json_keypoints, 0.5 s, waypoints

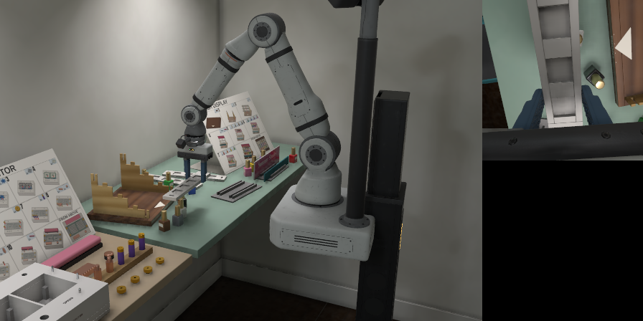R 483 -10 127, -1 0 -100, 100 -6 -1, 47. Camera -242 1734 807, 29 -90 -31, -95 -31 1
{"arm": {"points": [483.6, -10.3, 247.0, 449.2, -8.3, 127.2, 516.5, -12.6, 126.9]}}

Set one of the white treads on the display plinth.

{"arm": {"points": [614.0, -28.8, 260.4, 584.4, -30.3, 140.5, 642.7, -27.2, 140.3]}}
